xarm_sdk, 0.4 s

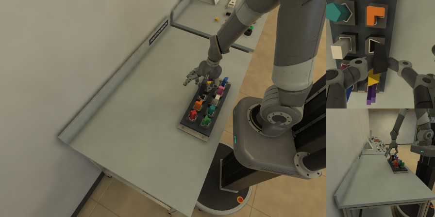R 288 -251 156, 2 0 -100, 97 -26 2, 18, tips 0 -22 175, 30 95 176, 0 19 178, -30 100 175. Base. Camera 416 411 927, 7 -52 -85, -98 -19 3
arm.set_servo_cartesian([288.4, -251.3, 155.9, 179.1, 0.0, 74.9])
arm.set_gripper_position(101)
arm.move_thumb(0.0, -22.3, 175.2)
arm.move_index(30.3, 95.0, 176.0)
arm.move_middle(0.0, 19.1, 177.6)
arm.move_ring(-30.3, 99.6, 174.8)
base.move(0.0, 0.0, 0.0)

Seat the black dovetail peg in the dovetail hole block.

arm.set_servo_cartesian([275.9, -253.9, 142.9, 179.5, 0.1, 72.9])
arm.set_gripper_position(20)
arm.move_thumb(0.0, -8.7, 170.2)
arm.move_index(30.3, 94.9, 176.1)
arm.move_middle(0.0, -1.9, 169.3)
arm.move_ring(-30.3, 99.3, 174.9)
base.move(0.2, 0.0, 0.0)
